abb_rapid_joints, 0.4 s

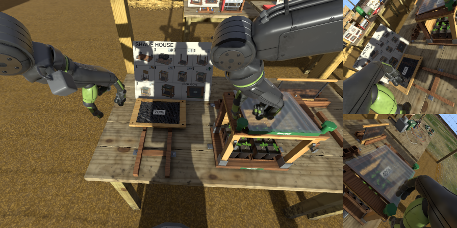R joints 134 26 -121 116 108 -101 154, 388 -186 299, -2 0 -100, 17 -99 0, 44, tips 15 17 124, 23 76 125, 6 77 126, -10 40 66, -22 39 60. L joints 148 60 -130 132 98 -52 32, 384 177 317, 2 3 -100, -81 58 1, 44, tips 16 -17 124, 24 -76 125, 6 -76 125, -10 -40 66, -21 -39 60. Torso joints 460. Base. Head 2 48. Camera 102 4 608, 67 3 -74, 4 -100 0
T_ROB_R: MoveAbsJ [134.3,26.0,-121.3,116.2,107.9,-101.5,153.6], vmax, fine, tool0;
T_ROB_R: g_MoveTo 44.1;
T_ROB_R: Set_thumb [14.7,17.2,124.2];
T_ROB_R: Set_index [23.4,75.8,125.2];
T_ROB_R: Set_middle [6.1,76.7,125.8];
T_ROB_R: Set_ring [-9.9,40.4,66.1];
T_ROB_R: Set_little [-21.6,39.4,59.5];
T_ROB_L: MoveAbsJ [148.1,60.4,-129.7,131.7,97.6,-52.1,31.8], vmax, fine, tool0;
T_ROB_L: g_MoveTo 44.0;
T_ROB_L: Set_thumb [15.6,-16.8,123.9];
T_ROB_L: Set_index [23.5,-75.7,125.1];
T_ROB_L: Set_middle [5.9,-76.0,124.9];
T_ROB_L: Set_ring [-10.2,-40.5,65.6];
T_ROB_L: Set_little [-21.3,-38.5,59.6];
Set_torso [460.4];
Set_base [0.0,0.0,0.0];
Set_head [2.4,47.7];

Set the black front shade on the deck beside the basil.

T_ROB_R: MoveAbsJ [138.4,31.3,-119.5,123.0,99.9,-96.9,136.1], vmax, fine, tool0;
T_ROB_R: Set_thumb [14.8,17.4,124.2];
T_ROB_R: Set_index [23.4,76.0,125.3];
T_ROB_R: Set_middle [6.0,76.9,125.8];
T_ROB_R: Set_ring [-9.9,39.7,65.5];
T_ROB_R: Set_little [-21.3,39.4,59.3];
T_ROB_L: MoveAbsJ [148.1,60.4,-129.7,131.7,97.5,-52.1,31.9], vmax, fine, tool0;
T_ROB_L: Set_thumb [15.5,-17.0,123.9];
T_ROB_L: Set_index [23.6,-75.8,124.9];
T_ROB_L: Set_middle [5.9,-76.1,124.9];
T_ROB_L: Set_ring [-10.3,-40.3,65.2];
T_ROB_L: Set_little [-20.9,-38.6,59.6];
